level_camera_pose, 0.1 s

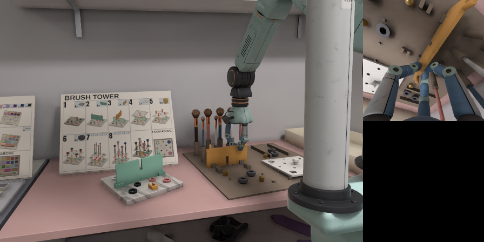R 204 296 965, 0 100 1, -30 -1 95, 2, tips 0 -12 146, 6 5 144, -4 5 145. Base. Camera 369, 0 20 98, 100 2 0
R551574491500600501470499595002t500500500i500500500m500500500 B500500500

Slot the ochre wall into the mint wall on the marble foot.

R551569491500600501469499595034t500530480i471481471m530479468
